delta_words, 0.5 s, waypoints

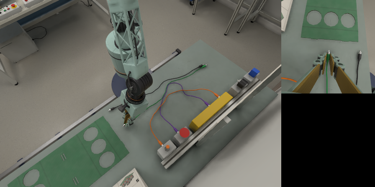R -147 904 301, -28 94 -19, -56 0 83, 12. Base. Camera 953, -7 88 47, 100 8 0

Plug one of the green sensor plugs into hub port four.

R right 71 up 51 away 21 ccw 18 close 12 B500500500
